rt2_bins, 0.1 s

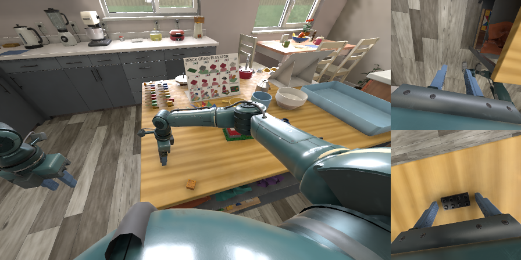R 513 -11 814, 0 17 -99, 100 -4 -1, 88. L 417 295 931, 0 1 -100, -17 -99 -1, 41. Base. Head -20 44. Camera 106 -28 1337, 68 -25 -69, -34 -94 0

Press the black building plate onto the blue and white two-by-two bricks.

0 128 128 128 128 128 128 144 128 128 128 128 128 128 159 128 128 128 128 128
